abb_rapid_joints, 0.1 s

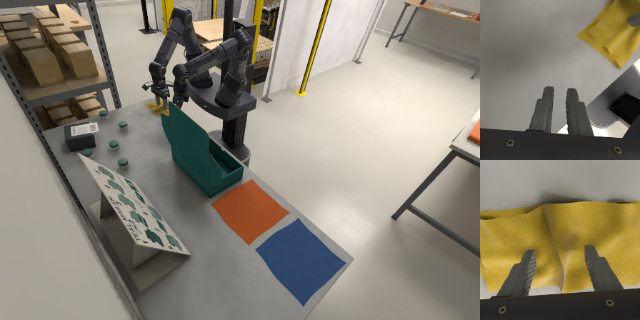R joints -51 48 -32 97 7 49 14, 441 -7 29, 0 -1 -100, 14 -99 1, 55. L joints 16 21 19 94 -13 66 -38, 464 216 133, 0 -26 -97, -71 -68 18, 14. Torso joints 426. Base. Camera 1037 1215 885, -53 -49 -69, -74 67 10
T_ROB_R: MoveAbsJ [-51.3,48.3,-32.1,96.7,6.8,49.3,13.9], vmax, fine, tool0;
T_ROB_R: g_MoveTo 54.7;
T_ROB_L: MoveAbsJ [15.5,21.3,18.6,94.2,-12.8,66.1,-37.7], vmax, fine, tool0;
T_ROB_L: g_MoveTo 14.0;
Set_torso [425.9];
Set_base [0.0,0.0,0.0];

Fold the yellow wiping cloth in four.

T_ROB_R: MoveAbsJ [-50.4,49.6,-31.5,96.6,7.1,48.0,13.6], vmax, fine, tool0;
Set_base [-0.1,0.1,0.0];
